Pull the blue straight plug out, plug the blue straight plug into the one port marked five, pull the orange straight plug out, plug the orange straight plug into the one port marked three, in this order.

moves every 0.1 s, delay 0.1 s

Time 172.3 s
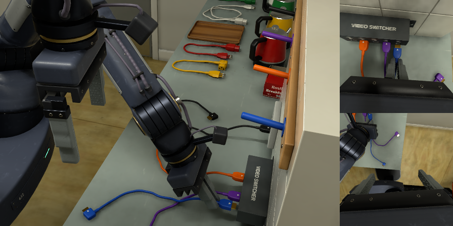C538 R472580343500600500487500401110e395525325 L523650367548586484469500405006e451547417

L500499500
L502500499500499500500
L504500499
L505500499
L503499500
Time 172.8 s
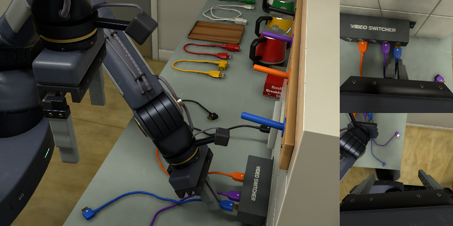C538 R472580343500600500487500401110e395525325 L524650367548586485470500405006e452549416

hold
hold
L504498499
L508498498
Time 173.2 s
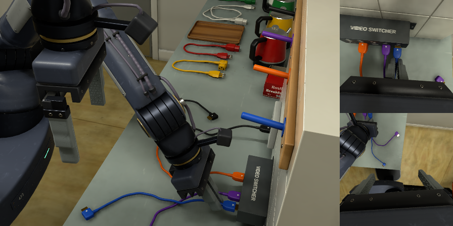C538 R472580343500600500487500401110e395525325 L525650367548586485470500405006e452549416

L510497498
L510497498
L509497498
hold
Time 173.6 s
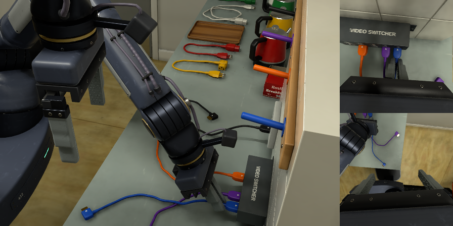C538 R471580343500600500487500401110e396525325 L526650366547587485470500405006e454550417

L502498500
L498498501
L497498502
hold
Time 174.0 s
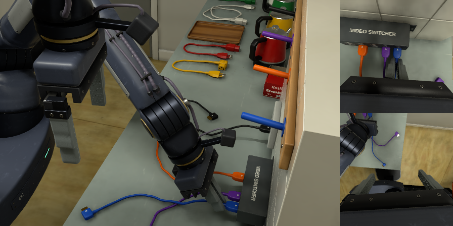C538 R472580343500600500487500401110e396525325 L526650366548586484470500405006e453550417

L497498501
hold
L497498501500500500511
hold
hold
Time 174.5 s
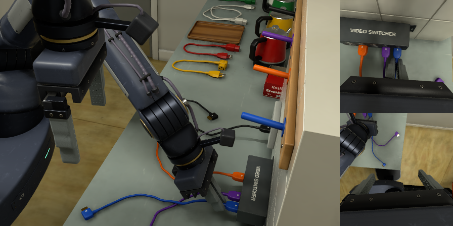C538 R472580343500600500487500401110e395525325 L526650366548586484470500405006e453549416

hold
hold
hold
L499499502
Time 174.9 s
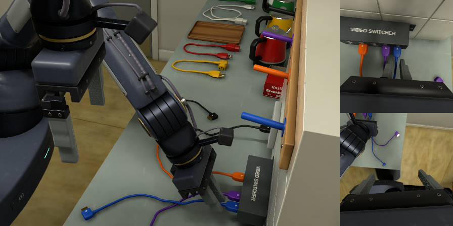C538 R471580343500600500487500401110e395525325 L525650366548586484470500405017e452549416

L495491502
L492482504
L494480511
L500485520
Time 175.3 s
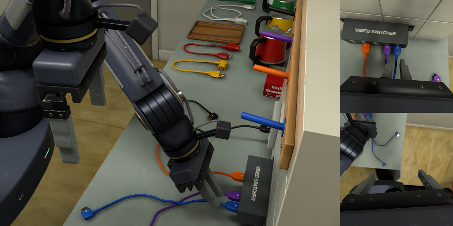C538 R472580343500600500487500401110e395525325 L524645367548586484470500405017e451546418

L505492530
L508496536
L511502537
L512508533
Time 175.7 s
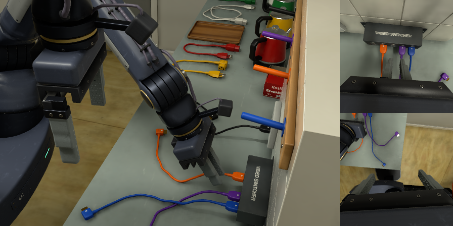C538 R472580343500600500487500401110e395525325 L526642380548586484470500405017e451542426

L511514521
L509516509501500501500
L506513501
L504509500
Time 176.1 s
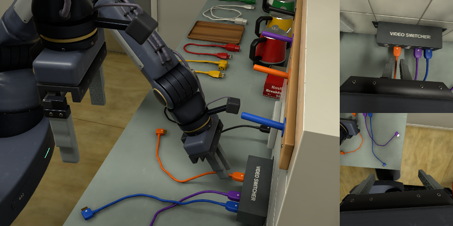C538 R472580343500600500487500401110e395525325 L532649387547587485470500405017e456546430

L501504500
hold
hold
L499499500500500500483
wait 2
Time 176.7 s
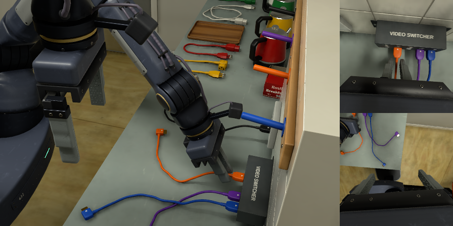C538 R472580343500600500487500401110e395525325 L532650386547587485470500405017e457547430

hold
hold
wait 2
L496500502
L492500503
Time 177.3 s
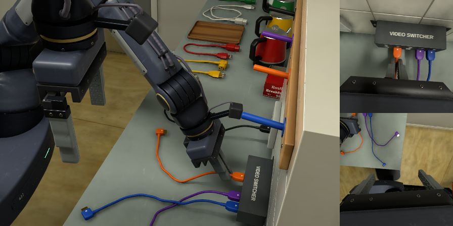C538 R472580343500600500487500401110e395525325 L532650386547587485470500405005e457547430

L489499504
L487499504
L489499504
hold
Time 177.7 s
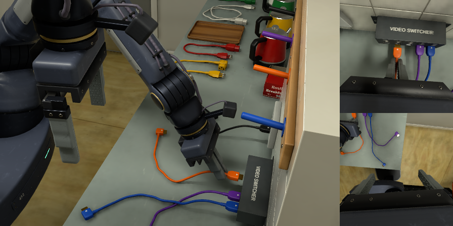C538 R471579343500600500487500401110e395525325 L529650388547587485470500405005e455545429

hold
L500500500
hold
hold
L497499495499500499500
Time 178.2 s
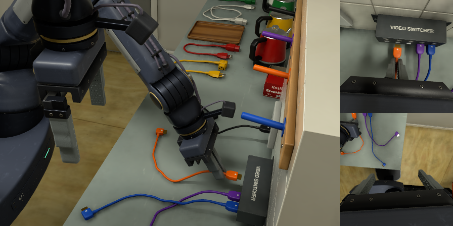C538 R472580343500600500487500401110e395525325 L529650388547587485470500405005e455545429

L496499489
L495499484500500499500
L496499484500500499500
L498499489
